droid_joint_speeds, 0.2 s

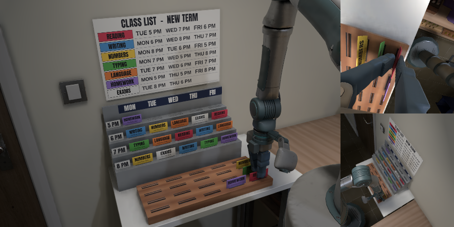R joints 24 55 116 -1 9 -104, 441 -185 24, -1 0 -100, -99 16 1, 8. Torso joints 383. Camera -75 431 591, 81 -43 -39, -49 -87 -7

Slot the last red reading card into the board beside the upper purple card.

[0.00, 0.00, 0.00, 0.01, 0.00, -0.01, 0.98, 0.000]
